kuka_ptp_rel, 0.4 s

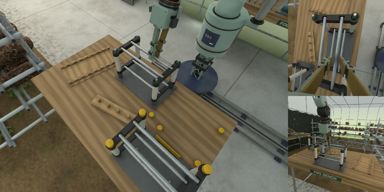R joints 5 29 117 1 19 -96, 769 -60 232, 26 -1 -97, -97 0 -26, 34. Torso joints 150. Camera 1248 312 777, -39 -36 -85, -69 72 1

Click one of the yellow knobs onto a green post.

PTP_REL {A1 -2.25, A2 -3.71, A3 -2.67, A4 -1.41, A5 7.04, A6 3.55}
